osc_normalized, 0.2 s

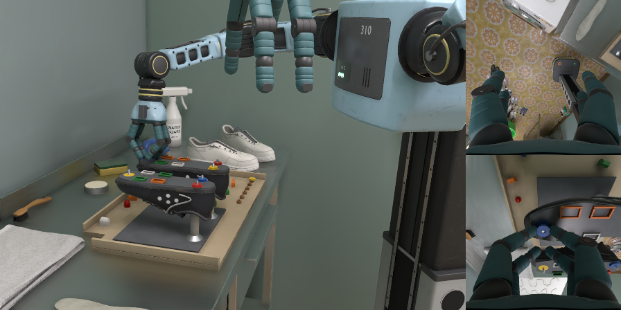R 510 -296 1073, 8 15 -99, -89 45 0, 16, tips 19 -16 131, 19 16 131, -19 10 130, -19 -12 129. L 430 388 1361, 0 0 -100, 0 -100 0, 112, tips 19 66 131, 19 -66 131, -19 -66 131, -19 66 131. Base. Camera 574 853 1413, -23 -93 -28, -97 23 3

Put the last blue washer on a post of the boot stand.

[0.000, 0.000, 0.000, 0.000, 0.000, 0.000, 0.99, 0.000, -0.006, 0.000, 0.000, 0.013, 0.003, 0.000, 0.006, 0.001, 0.000, -0.006, 0.001, 0.000, 0.000, 0.000, 0.000, 0.000, 0.000, -1.00, 0.000, 0.000, 0.000, 0.000, 0.000, 0.000, 0.000, 0.000, 0.000, 0.000, 0.000, 0.000, 0.000, 0.000, 0.000]
